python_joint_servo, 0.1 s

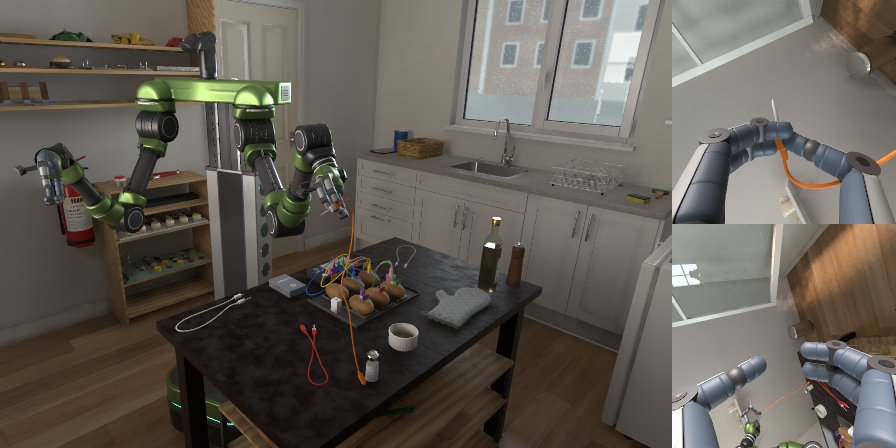R joints -2 28 117 54 -58 155, 672 -31 1223, 56 64 -52, -39 -36 -85, 34, tips 0 -26 129, 12 24 131, -12 25 131. L joints 50 48 102 -7 -109 -42, 560 742 1266, 82 49 -29, -47 31 -83, 0, tips 0 7 129, 12 -1 128, -12 -13 131. Torso joints 593. Base. Camera 1423 1115 1549, -87 -37 -32, -40 92 2
right.servo_j([-0.043, 0.490, 2.043, 0.947, -1.018, 2.704])
right.gripper.move(0.034)
right.move_thumb(0.000, -0.026, 0.129)
right.move_index(0.012, 0.024, 0.131)
right.move_middle(-0.012, 0.025, 0.131)
left.servo_j([0.873, 0.841, 1.782, -0.123, -1.907, -0.732])
left.gripper.move(0.000)
left.move_thumb(0.000, 0.007, 0.129)
left.move_index(0.012, -0.001, 0.128)
left.move_middle(-0.012, -0.013, 0.131)
torso.move(0.593)
base.move(0.000, 0.000, 0.000)

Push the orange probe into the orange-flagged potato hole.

right.move_index(0.012, 0.024, 0.130)
right.move_middle(-0.012, 0.026, 0.131)
left.servo_j([0.852, 0.876, 1.795, -0.238, -1.902, -0.911])
left.move_thumb(0.000, 0.002, 0.126)
left.move_index(0.012, 0.000, 0.127)
left.move_middle(-0.012, 0.002, 0.120)
